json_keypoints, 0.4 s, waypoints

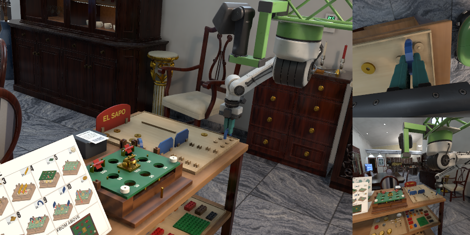R 648 -295 59, 0 0 -100, -100 1 0, 11. Base. Camera -2 1268 720, 48 -80 -35, -84 -54 8
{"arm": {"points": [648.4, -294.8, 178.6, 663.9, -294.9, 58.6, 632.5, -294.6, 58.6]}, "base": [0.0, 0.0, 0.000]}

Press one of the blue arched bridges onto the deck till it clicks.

{"arm": {"points": [650.6, -273.3, 251.4, 660.1, -273.2, 131.4, 640.1, -273.0, 131.4]}, "base": [-0.2, 0.1, 0.000]}
